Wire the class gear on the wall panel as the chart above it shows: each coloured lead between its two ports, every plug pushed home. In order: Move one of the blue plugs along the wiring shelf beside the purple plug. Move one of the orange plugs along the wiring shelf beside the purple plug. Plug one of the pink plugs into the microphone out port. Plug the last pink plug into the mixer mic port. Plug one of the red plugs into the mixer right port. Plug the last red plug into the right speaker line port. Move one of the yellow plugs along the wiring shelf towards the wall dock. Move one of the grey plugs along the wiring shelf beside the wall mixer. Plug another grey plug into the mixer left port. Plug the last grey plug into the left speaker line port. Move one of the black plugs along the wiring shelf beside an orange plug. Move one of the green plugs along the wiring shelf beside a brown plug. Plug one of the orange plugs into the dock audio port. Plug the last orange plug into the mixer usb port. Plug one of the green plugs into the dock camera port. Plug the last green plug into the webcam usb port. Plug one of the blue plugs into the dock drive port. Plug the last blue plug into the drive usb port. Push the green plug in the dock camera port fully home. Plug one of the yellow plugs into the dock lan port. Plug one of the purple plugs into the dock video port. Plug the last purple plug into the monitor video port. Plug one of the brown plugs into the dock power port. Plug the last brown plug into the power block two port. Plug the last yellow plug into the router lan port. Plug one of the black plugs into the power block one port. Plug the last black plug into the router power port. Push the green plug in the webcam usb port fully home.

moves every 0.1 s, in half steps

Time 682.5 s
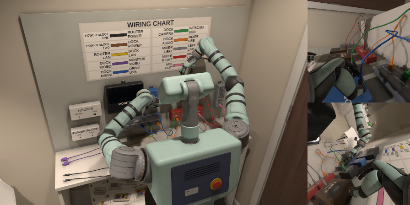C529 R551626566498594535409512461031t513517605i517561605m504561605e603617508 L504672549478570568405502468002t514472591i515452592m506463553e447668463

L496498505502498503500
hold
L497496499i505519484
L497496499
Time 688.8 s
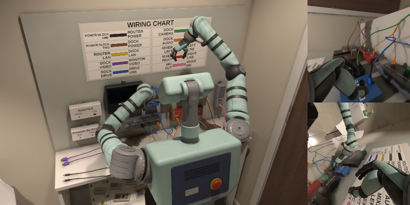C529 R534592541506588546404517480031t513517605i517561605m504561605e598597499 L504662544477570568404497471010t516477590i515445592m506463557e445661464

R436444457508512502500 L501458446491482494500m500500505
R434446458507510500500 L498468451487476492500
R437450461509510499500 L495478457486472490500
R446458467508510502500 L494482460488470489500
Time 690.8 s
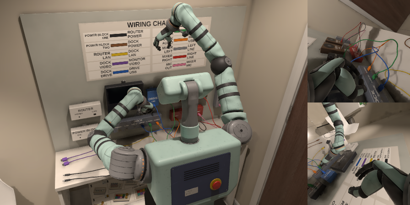C529 R514576529512584553402518494031t513517605i517561605m504561605e578585489 L492675532480592534412498452004t515473590i515449591m505463562e438666459

L502572530489514502500i500499500
L505572533489512505500
L514570531492508503500
L524564527497504502500
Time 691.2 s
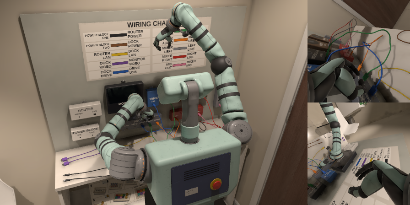C529 R514576529512584553402518494031t513517605i517561605m504561605e578585489 L493694540481594527408492462005t515473591i515448592m505463562e445671461

L526552521
L525538515
L517530508
L508524502
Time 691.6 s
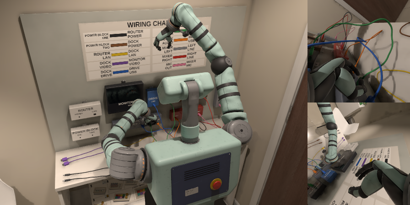C529 R514576529512584553402518494031t513517605i517561605m504561605e578585489 L497704544481595526408491463005t515473591i515448592m505463562e452675463

L503518501
L502512499
L501504497500500500500
L501498497
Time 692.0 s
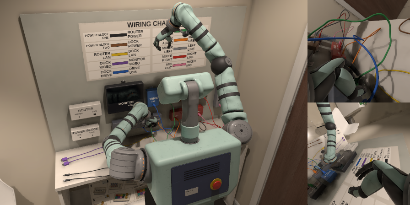C529 R514576529512584553402518494031t513517605i517561605m504561605e578585489 L498708545480594527408491463005t515473591i515448592m505463562e453676462

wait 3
Lt500497500i500503500
L500496500t500495500i500505500
hold
L500496500t500496500i501505500
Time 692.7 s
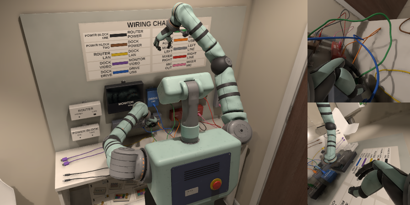C529 R514576529512584553402518494031t513517605i517561605m504561605e578585489 L498708545481594526408491463001t515470591i515451592m505463562e453676462

L498496501i501505500
Lt500497500i501505500
Lt500497498i500504498
L500498500t501489493i502511493m500500498
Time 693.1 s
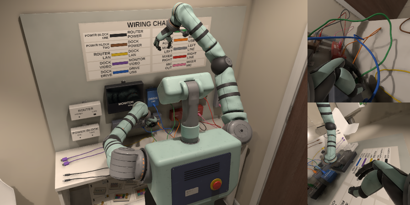C529 R514576529512584553402518494031t513517605i517561605m504561605e578585489 L498708545481594527408491463000t515468591i516454593m505463562e453676462

Lt503482488i504517487m500500497
Lt502481487i504517487
L498496501m500500497
L498496504
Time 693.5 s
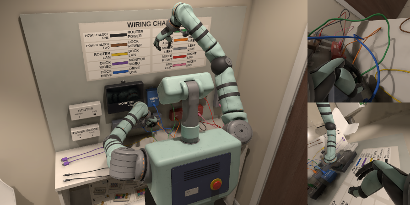C529 R514576529512584553402518494031t513517605i517561605m504561605e578585489 L498708545481594527408491463000t515467590i516455591m505463559e453676463

L498498504m500500497
L496498505
L496498508m500500497
hold
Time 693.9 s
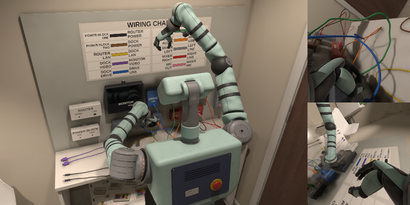C529 R515576529512584553402518494031t513517605i517561605m504561605e577585489 L498708546481594527407492463000t515467589i516455591m505463556e454675463

L495500506
L493500507m500500498
L500498500
L499498498
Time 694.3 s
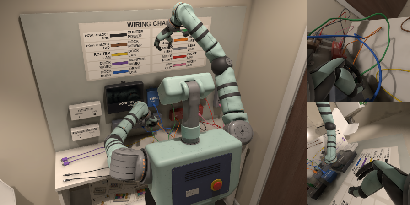C529 R515576529512584553402518494031t513517605i517561605m504561605e577585489 L498708546480594527408491463000t515467589i516455591m505463554e454675463

hold
hold
hold
L496498501
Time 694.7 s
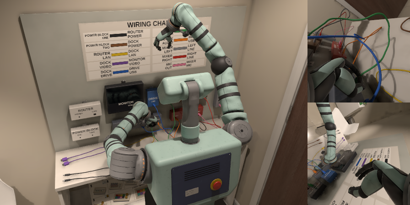C529 R515576529512584553402518494031t513517605i517561605m504561605e577585489 L498708546480594527408491463000t515467589i516455591m505463553e454675463

hold
L494498502
hold
L493498505
L493498507
L493498507
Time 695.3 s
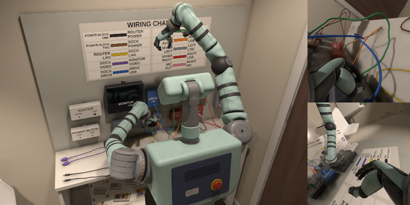C529 R515576529512584553402518494031t513517605i517561605m504561605e577585489 L498708546481594527408491463000t515467589i516455591m505463553e454675463

L491498508
hold
hold
L497498499t502483489m500499499
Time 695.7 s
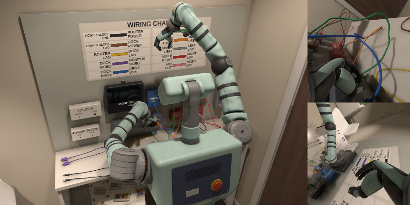C529 R515576529512584553402518494031t513517605i517561605m504561605e577585489 L498708546481594527408492463000t515467589i516455591m505463553e455675463

L501496494500500500500t502486492i503513491m500499501
L501498494t500496498i500503497m500500505
Lt499505501i499494500
Lt499507501i499493501m500501507
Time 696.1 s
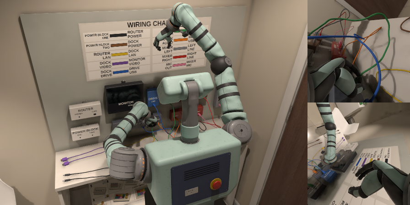C529 R514576529512584552402518494031t513517605i517561605m504561605e577585489 L498708546481594527407492463000t515468590i516453591m505463557e454676463

L501492497t499507501i499493501
L499484496m500500504
L497474495t500501500i500499500
L489464491501502502500
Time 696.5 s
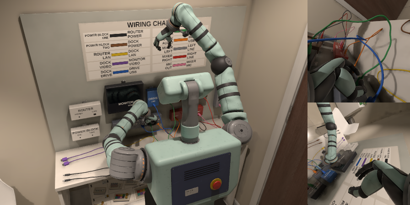C529 R514576529512584553402518494031t513517605i517561605m504561605e578585489 L497704545480594527407491463006t514474590i515447592m505463562e453674463

L480454485
L470442474502498499500
L463430464503494498500
L467420455509486499500
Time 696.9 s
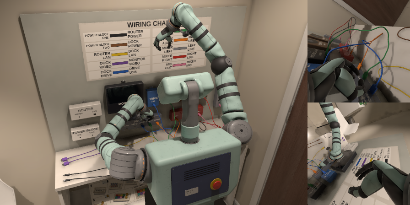C529 R514576529512584553402518494031t513517605i517561605m504561605e578585489 L492693541480594529408492462006t514474590i515447592m505463562e444671461

L473416450513478498500
L477420448516472499500
L476426451514470500500
L473438458511468502500
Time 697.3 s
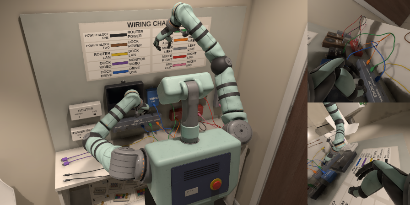C529 R514576529512584553402518494031t513517605i517561605m504561605e578585489 L485675529473590535419499441006t514474590i515447592m505463562e433666455

L471450464508466504500
L468456468506466505500
L467460469506466508500e484470494
L468462471506466508500
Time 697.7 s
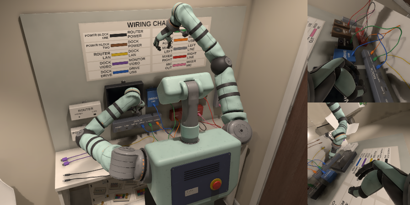C529 R514576529512584553402518494031t513517605i517561605m504561605e578585489 L478667523462587532435500424006t514474590i515447592m505463562e427659452

L470462470505466507500
L468462471505466507500
L470464474505468507500
L483476482503480505500
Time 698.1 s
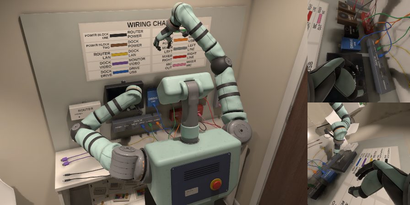C529 R514576529512584553402518494031t513517605i517561605m504561605e578585489 L470658517450583524457501410006t514474590i515447592m505463562e423650451

hold
hold
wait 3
L503498498
hold
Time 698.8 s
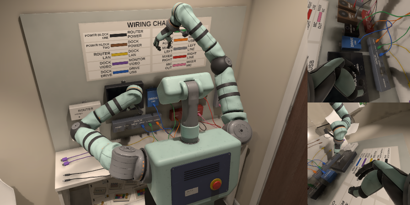C529 R514576529512584553402518494031t513517605i517561605m504561605e578585489 L469658517449583524458500409006t514474590i515447592m505463562e423649451

hold
hold
L484522494500494500500t500504500i499496500
L464548491498486501500
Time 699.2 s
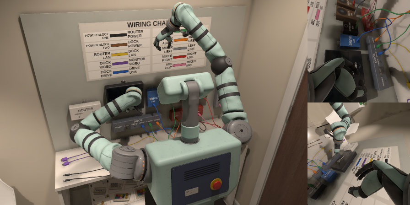C529 R514576529512584553402518494031t513517605i517561605m504561605e578585489 L467662516448583522461500408008t514475590i515446592m505463562e422650450

L452564487498482501500t500504500
L445574484500480500500
L445578487500476500500
L450580491500472500500
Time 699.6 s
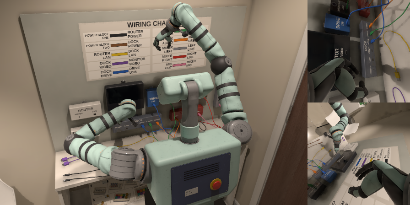C529 R514576529512584553402518494031t513517605i517561605m504561605e578585489 L455679513446583512478500403012t514478590i514443592m505463562e418659442

L463580499498470501500
L476578507499468503500e521550505
L485572513501466504500
L491570516501464502500
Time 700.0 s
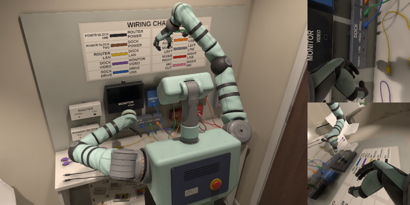C529 R514576529512584553402518494031t513517605i517561605m504561605e577585489 L449695515443582500499499400012t514478590i514443592m505463562e421669441

L493568515501464502500
L493566515501466504500
L496564512500468507500
L498560511498468508500
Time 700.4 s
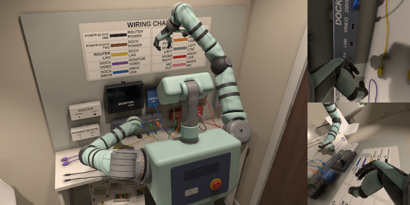C529 R514576529512584553402519494031t513517605i517561605m504561605e578585489 L447710518443581484526499403012t514478590i514443592m505463562e429678446

L500552510498472508500
L503538508498478508500
L502520503
L502502499501496502500
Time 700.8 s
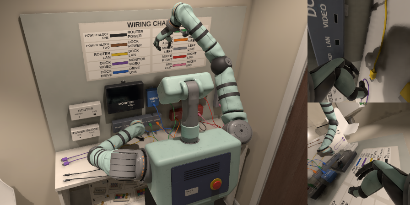C529 R514576529512584553402518494031t513517605i517561605m504561605e578585489 L447720519442577473542500409012t514478590i514443592m505463562e437683449

hold
hold
hold
L502498499
L502500499501502497500
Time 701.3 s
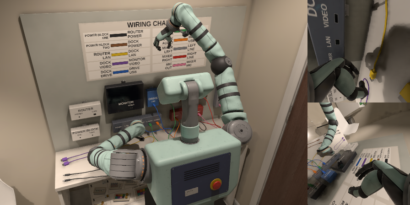C529 R514576529512584553402518494031t513517605i517561605m504561605e578585489 L447720519443577473542500409012t514478590i514443592m505463562e438683449

L501514502503506493500e490490500
L501530502503508491500e487492495
L501532502504508492500
L502526499504504495500
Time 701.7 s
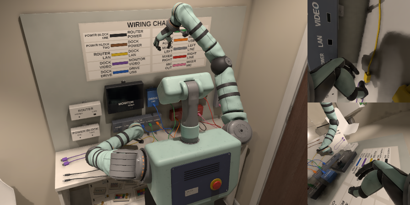C529 R514576529512584553402518494031t513517605i517561605m504561605e578585489 L447726520446581478537500407012t514478590i514443592m505463562e435682448

L502520499
L502516499
L502512499
L501508497
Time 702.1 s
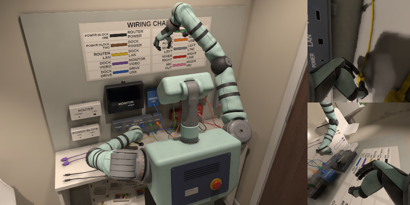C529 R514576529512584553402518494031t513517605i517561605m504561605e578585489 L447730520446582478537500407012t514478590i514443592m505463562e436684448

hold
L501498497
hold
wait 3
Lt501495500i501505500
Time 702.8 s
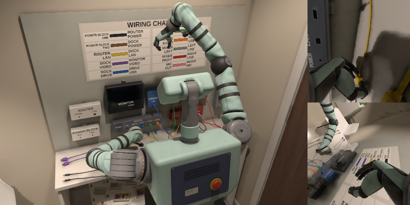C529 R514576529512584553402518494031t513517605i517561605m504561605e578585489 L447731520446582478537500407012t514478590i514443592m505463562e436684447

hold
Lt500496500i500505500
Lt500498500i501505500
Lt499500500i500501500
